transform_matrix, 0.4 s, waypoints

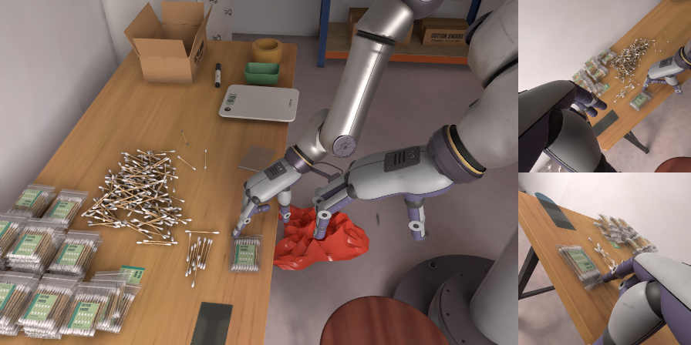R 637 -9 1, 19 11 -98, 86 47 21, 72, tips 17 -12 136, 28 115 137, 6 37 99, -11 31 88. L 471 201 259, 0 0 -100, -98 20 0, 106, tips 17 12 136, 28 -115 137, 5 -116 138, -18 -116 134. Camera 593 578 695, 6 -73 -68, -100 -6 -1
right matrix: -0.479 0.858 0.186 0.637 0.878 0.467 0.107 -0.009 0.005 0.215 -0.977 0.001; gripper: 0.072; thumb: 0.017 -0.012 0.136; index: 0.028 0.115 0.137; middle: 0.006 0.037 0.099; ring: -0.011 0.031 0.088
left matrix: -0.200 -0.980 0.000 0.471 -0.980 0.200 0.000 0.201 0.000 0.000 -1.000 0.259; gripper: 0.106; thumb: 0.017 0.012 0.136; index: 0.028 -0.115 0.137; middle: 0.005 -0.116 0.138; ring: -0.018 -0.116 0.134

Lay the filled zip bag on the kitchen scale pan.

right matrix: -0.479 0.858 0.186 0.637 0.878 0.467 0.107 -0.009 0.005 0.214 -0.977 0.000; gripper: 0.071; thumb: 0.016 -0.012 0.136; middle: 0.005 0.037 0.099
